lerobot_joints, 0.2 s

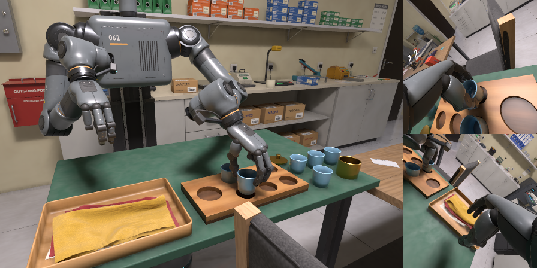R joints 2 16 -24 144 4 -103 22, 434 -151 179, 0 0 -100, 99 17 0, 61, tips 17 8 124, 27 85 125, 6 86 125, -13 40 67. L joints 31 34 -44 100 10 -90 78, 611 174 76, 0 1 -100, -87 -49 -1, 45, tips 17 -17 124, 26 -77 125, 6 -80 125, -13 -42 58. Torso joints 669. Base. Camera 1052 -159 381, -86 39 -34, 42 91 1
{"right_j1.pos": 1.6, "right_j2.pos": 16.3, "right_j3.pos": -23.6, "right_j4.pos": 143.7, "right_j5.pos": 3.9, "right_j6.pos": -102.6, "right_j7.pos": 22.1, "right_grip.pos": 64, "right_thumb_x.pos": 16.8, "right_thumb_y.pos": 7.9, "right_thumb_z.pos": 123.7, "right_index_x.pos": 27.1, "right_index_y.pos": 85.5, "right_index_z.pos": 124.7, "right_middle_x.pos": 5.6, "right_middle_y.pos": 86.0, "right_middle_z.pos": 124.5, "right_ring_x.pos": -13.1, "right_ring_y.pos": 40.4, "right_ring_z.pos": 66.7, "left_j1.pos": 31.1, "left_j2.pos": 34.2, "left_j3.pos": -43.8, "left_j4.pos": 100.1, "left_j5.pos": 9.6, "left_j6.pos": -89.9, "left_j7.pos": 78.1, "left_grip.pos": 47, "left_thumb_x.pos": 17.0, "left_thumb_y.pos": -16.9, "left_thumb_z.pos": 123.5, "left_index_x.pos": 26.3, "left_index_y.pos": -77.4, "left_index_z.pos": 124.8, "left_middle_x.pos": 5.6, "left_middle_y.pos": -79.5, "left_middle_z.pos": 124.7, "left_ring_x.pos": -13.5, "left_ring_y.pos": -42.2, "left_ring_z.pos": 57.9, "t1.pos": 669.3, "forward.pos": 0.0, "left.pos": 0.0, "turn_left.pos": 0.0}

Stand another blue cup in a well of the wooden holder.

{"right_j1.pos": 1.6, "right_j2.pos": 16.3, "right_j3.pos": -23.6, "right_j4.pos": 143.7, "right_j5.pos": 3.9, "right_j6.pos": -102.6, "right_j7.pos": 22.1, "right_grip.pos": 64, "right_thumb_x.pos": 16.9, "right_thumb_y.pos": 7.7, "right_thumb_z.pos": 123.7, "right_index_x.pos": 26.8, "right_index_y.pos": 85.7, "right_index_z.pos": 124.7, "right_middle_x.pos": 5.6, "right_middle_y.pos": 86.2, "right_middle_z.pos": 124.5, "right_ring_x.pos": -13.2, "right_ring_y.pos": 40.4, "right_ring_z.pos": 66.8, "left_j1.pos": 31.2, "left_j2.pos": 33.9, "left_j3.pos": -44.0, "left_j4.pos": 99.6, "left_j5.pos": 9.4, "left_j6.pos": -89.6, "left_j7.pos": 78.3, "left_grip.pos": 32, "left_thumb_x.pos": 17.1, "left_thumb_y.pos": -23.0, "left_thumb_z.pos": 123.2, "left_index_x.pos": 26.5, "left_index_y.pos": -76.5, "left_index_z.pos": 124.3, "left_middle_x.pos": 5.6, "left_middle_y.pos": -75.1, "left_middle_z.pos": 123.7, "left_ring_x.pos": -13.4, "left_ring_y.pos": -42.4, "left_ring_z.pos": 58.5, "t1.pos": 669.3, "forward.pos": 0.0, "left.pos": 0.0, "turn_left.pos": 0.0}
